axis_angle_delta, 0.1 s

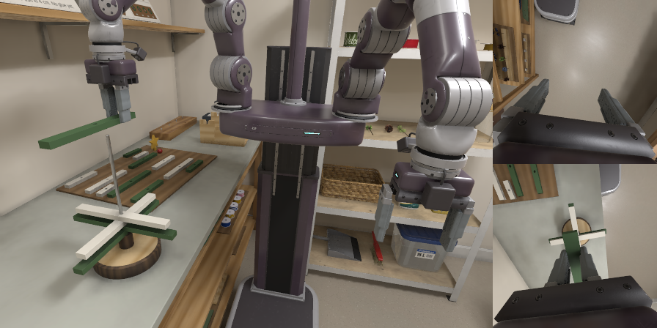R 376 -373 368, -1 0 -100, 4 100 0, 23. L 501 246 238, 0 0 -100, 0 100 0, 94. Base. Camera 945 51 531, -90 -19 -39, -22 98 2

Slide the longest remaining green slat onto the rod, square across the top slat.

right position: -0.1 -0.1 0.1; rotation: 0.73 0.67 0.12 0.1; gripper: 0.0
left position: -0.1 0.0 0.0
base: 4.4 -1.7 0.0
